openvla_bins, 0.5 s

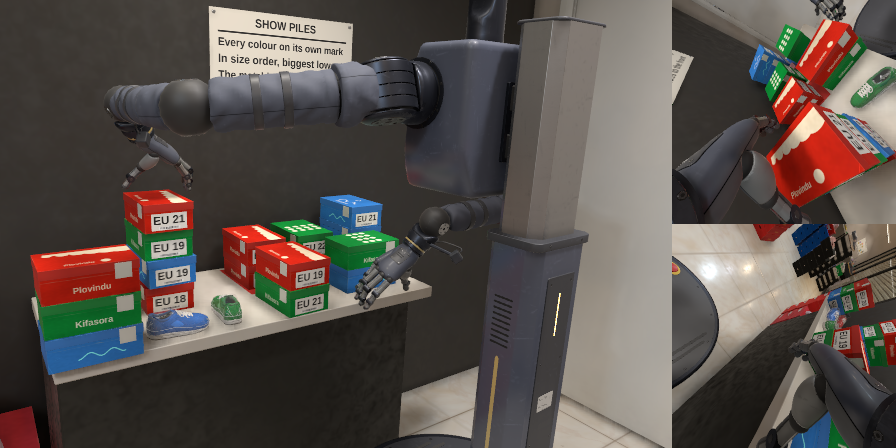R 123 181 1334, -23 80 55, -76 21 -62, 96, tips 15 -25 115, 21 119 116, 4 120 117, -13 120 113, -27 112 96. L -417 -84 1257, -35 81 48, -79 2 -61, 96, tips 15 25 115, 21 -119 116, 4 -119 117, -12 -120 114, -28 -114 95. Base. Camera 508, 4 -97 -23

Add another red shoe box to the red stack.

128 128 128 128 128 128 253 128 128 128 128 128 128 128 128 128 128 128 128 128 128 128 127 155 135 128 128 128 255 128 124 131 128 135 133 128 135 133 128 135 133 128 140 137 128 128 128
